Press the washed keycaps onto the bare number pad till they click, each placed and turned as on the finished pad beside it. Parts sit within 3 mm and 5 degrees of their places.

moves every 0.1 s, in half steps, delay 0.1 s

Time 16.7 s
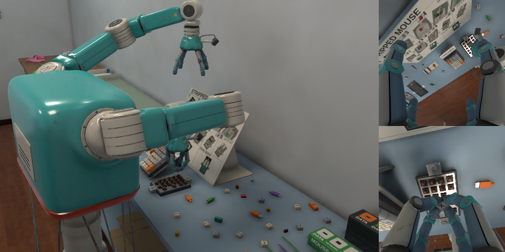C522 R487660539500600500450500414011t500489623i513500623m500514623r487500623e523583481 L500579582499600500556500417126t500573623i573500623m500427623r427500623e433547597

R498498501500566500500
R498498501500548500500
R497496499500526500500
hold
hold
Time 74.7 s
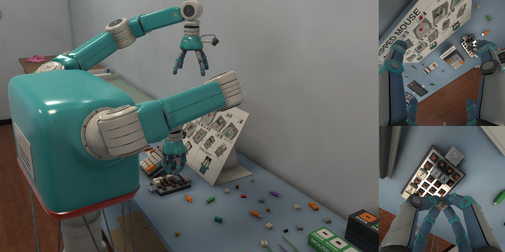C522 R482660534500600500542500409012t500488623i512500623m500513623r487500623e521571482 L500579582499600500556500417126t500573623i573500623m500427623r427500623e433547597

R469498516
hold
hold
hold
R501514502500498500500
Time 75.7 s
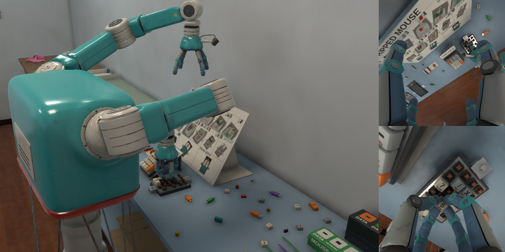C522 R477669538500600500549500413012t500488623i512500623m500513623r487500623e515578489 L500579582499600500556500417126t500573623i573500623m500427623r427500623e433547597

R499508498
hold
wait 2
Rt500503499i495500498m500495498r505500498
Rt500501500i499500500m500500501r501500500
Rt500498500i502500500m500502500r499500500
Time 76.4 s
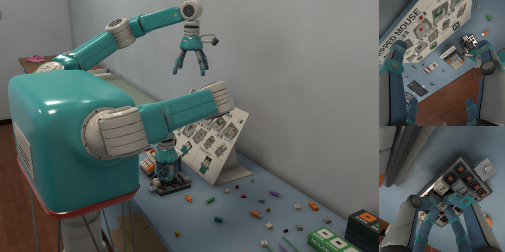C522 R477671538500600500549500413012t500487623i512500623m500513623r487500623e515580489 L500579582499600500556500417126t500573623i573500623m500427623r427500623e433547597

Rt500497500i503500500m500503500r497500500
Rt500496499i504500499m500504499r496500499
Rt500495500i506500500m500505500r495500500
Ri505500500
Rt500497501i504500500m500504500r497500500
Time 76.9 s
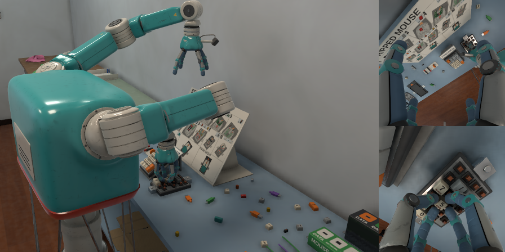C522 R477671538500600500549500413020t500483622i516500623m500517623r483500623e515580489 L500579582499600500556500417126t500573623i573500623m500427623r427500623e433547597

Rm500504500
Ri502500500r497500500
Rt500498500m500501500r498500500
hold
hold
hold
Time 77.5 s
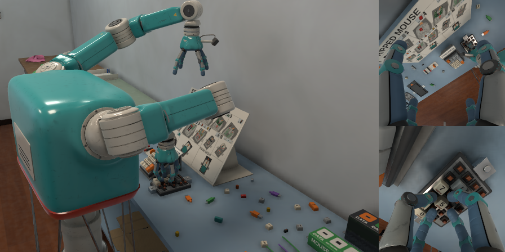C522 R477671538500600500549500413027t500480623i520500623m500521623r480500623e515580489 L500579582499600500556500417126t500573623i573500623m500427623r427500623e433547597

R497484499t500503500i496500500m500496500r503500500
R497474499t500504500i495500500
R499478498t500504500m500495500r504500500
R497490499t500504500i495500500m500495500r504500500
Rt500504500i495500500m500495500r504500500
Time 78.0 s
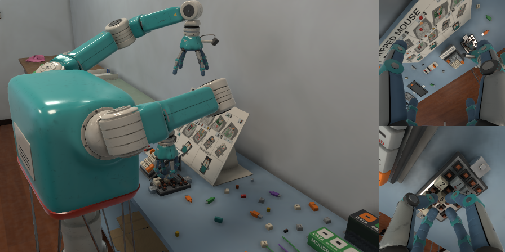C522 R477667538500600500549500413020t500483623i516500623m500517623r483500623e516577489 L500579582499600500556500417126t500573623i573500623m500427623r427500623e433547597

R498496501t500504500i495500500m500495500r504500500
Rt500504500i495500500m500495500r504500500
R499498498t500504500i496500500m500495500r504500500
R499504498t500504500r504500500
R499510498t500504498i493500496m500493496r506500497
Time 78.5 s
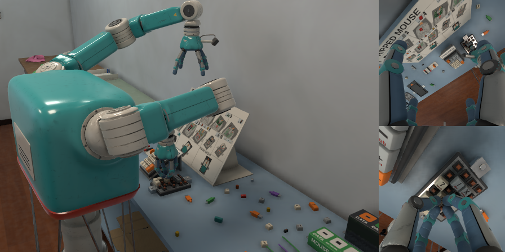C522 R477667538500600500549500413007t500489623i510500623m500510623r488500623e516577489 L500579582499600500556500417126t500573623i573500623m500427623r427500623e433547597

R497516499t500513492i480500487m500480487r519500488
R497520499t500502499i495500498m500495498r504500498
R499520498t500503499i494500497m500494497r505500498
R499528498t500510495i483500490m500483490r516500491
R500528496t500520486i472500478m500472478r527500479
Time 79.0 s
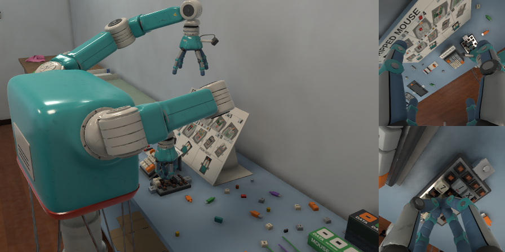C522 R477670539500600500549500413000t500493622i506500621m500506621r493500621e515579489 L500579582499600500556500417126t500573623i573500623m500427623r427500623e433547597

Rt500521483i470500474m500470474r529500475
Rt500520485i471500477m500472477r527500478
R500526496t500519486i472500478m500473478r526500479
R500522496t500518487i473500479m500473479r525500480
R500498496t500511492i481500487m500482487r517500488
R505472492t500497499i500500498m500500498r500500498
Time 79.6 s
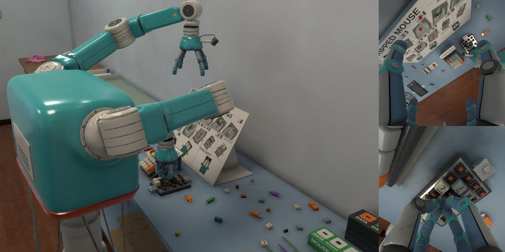C522 R477670539500600500549500413000t500494621i506500621m500505620r494500620e515580489 L500579582499600500556500417126t500573623i573500623m500427623r427500623e433547597

R531452474500502500500t500486502i514500502m500514502r486500502
R553450453t500486503i515500503m500515503r485500503e543454448
R572468440t500489502i513500503m500513503e550462433
R582488434e551478424
R587496430498502501500i503500500e550488416
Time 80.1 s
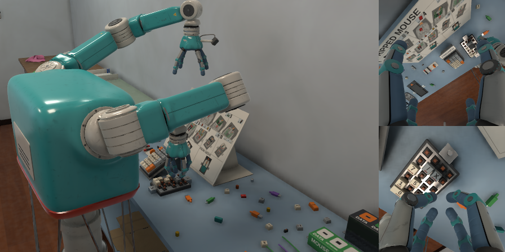C522 R490661528500600500548500412026t500480623i520500623m500519623r480500623e524571479 L500579582499600500556500417126t500573623i573500623m500427623r427500623e433547597

R587494430r499500500e543488414
R583496429e535486415
R583496431
R585496430
R585498430500502500500
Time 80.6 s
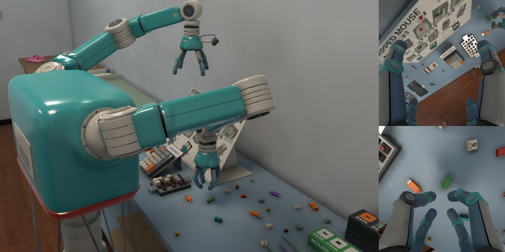C522 R515661509500600500547500412029t500479623i521500623m500521623r479500623e535567454 L500579582499600500556500417126t500573623i573500623m500427623r427500623e433547597

R585498430
R585496430e506494423
R585496430e501490427
R583496431
R583496431499502498500
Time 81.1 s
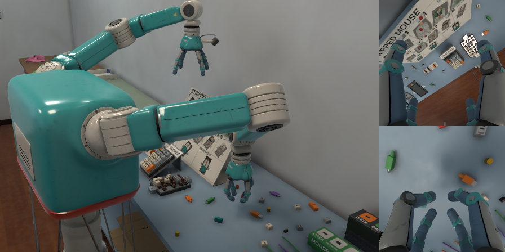C522 R539660490500600500546500411029t500479623i521500623m500521623r479500623e538566432 L500579582499600500556500417126t500573623i573500623m500427623r427500623e433547597

R582496434
R568496443498502501500
R552496457
R528496477
hold
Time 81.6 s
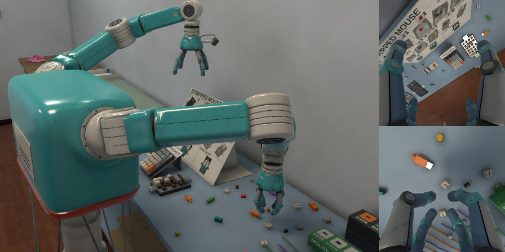C522 R557660475500600500545500411029t500479623i521500623m500521623r479500623e537567418 L500579582499600500556500417126t500573623i573500623m500427623r427500623e433547597

hold
hold
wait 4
R498498501
hold
hold
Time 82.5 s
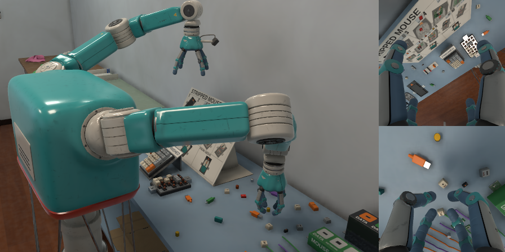C522 R558660475500600500545500411029t500479623i521500623m500521623r479500623e537567418 L500579582499600500556500417126t500573623i573500623m500427623r427500623e433547597

hold
R501518504500498500500
R505540509500496500500
R508554510500496500500
R507554506502496499500
R503544503e505524519
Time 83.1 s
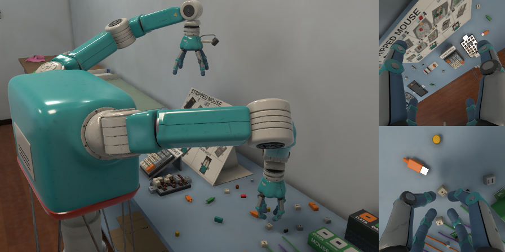C522 R559668476500600499547500412029t500479623i521500623m500521623r479500623e538572421 L500579582499600500556500417126t500573623i573500623m500427623r427500623e433547597

R500530500
R497514499
hold
hold
hold
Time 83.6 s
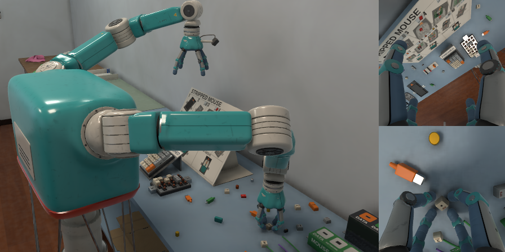C522 R559676477500600500548500412029t500479623i521500623m500521623r479500623e539576424 L500579582499600500556500417126t500573623i573500623m500427623r427500623e433547597

hold
hold
hold
R499496498
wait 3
Rt500505500i495500500m500494500r505500500
hold
Rt500505500m500494500r505500500
Rt500505500i495500500m500494499r505500500
Rt500505500i495500500m500494500r505500500
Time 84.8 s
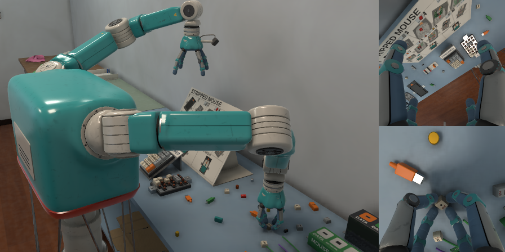C522 R559676477500600500548500412019t500483623i517500623m500516624r483500623e539576424 L500579582499600500556500417126t500573623i573500623m500427623r427500623e433547597

Rt500505500i495500500m500494500r505500500
Rt500505500i495500500m500495500r505500500
Rt500499500i495500500m500500499r501500500
R500498500t500502499i498500499m500496498r503500499
Rt500506497i494500496m500491495r508500496
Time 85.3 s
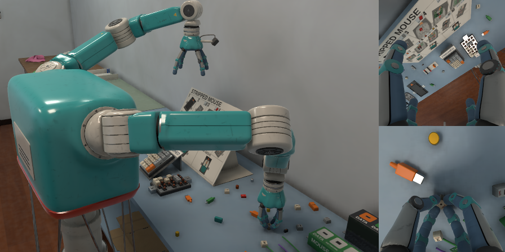C522 R559675477500600500548500412012t500487624i512500624m500513624r487500624e539576424 L500579582499600500556500417126t500573623i573500623m500427623r427500623e433547597

Rt500509496i490500494m500486494r513500494
Rt500507497i492500496m500489495r511500495
Rr510500495
Rt500508496i491500495m500489494r510500494
Rm500488494
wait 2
R497476499500502500500
R492450501500506500500
